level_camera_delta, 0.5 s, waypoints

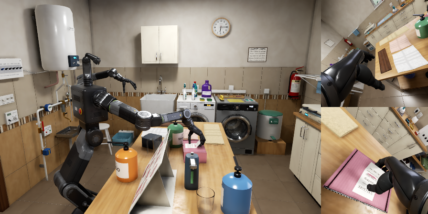R 232 582 1389, -13 99 0, 99 13 -5, 58, tips 15 13 125, 21 83 126, 4 88 124, -13 80 122, -28 83 110. L -291 303 1995, 26 97 1, -96 26 -6, 94, tips 15 8 124, 21 -101 125, 4 -101 126, -13 -101 122, -28 -101 104. Base. Camera 1537, 0 23 97, 100 1 0

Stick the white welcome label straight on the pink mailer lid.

R492504500499500479528t500485500i500516500m500508502r500516500l500515495 L500500500t500500500i500499500m500500500r500500500l500500501 B500500500
